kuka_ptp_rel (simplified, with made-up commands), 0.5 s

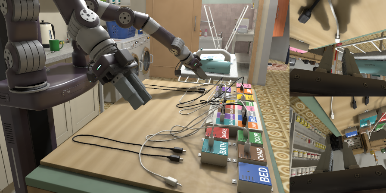R joints 23 6 22 109 -83 -7 76, 522 -349 196, 69 -15 -71, 21 98 -1, 26. L joints 21 11 82 32 -49 17 60, 583 441 67, 55 44 -71, -63 78 0, 26. Torso joints 680. Base. Camera 701 -860 390, -30 90 -32, 95 32 0

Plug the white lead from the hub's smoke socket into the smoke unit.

R: PTP_REL {A1 0.05, A2 -0.14, A3 0.10, A4 0.03, A5 0.04, A6 -0.04, A7 -0.07}
L: PTP_REL {A1 -0.29, A2 8.82, A3 -0.27, A4 -8.17, A5 -3.38, A6 1.07, A7 5.05}
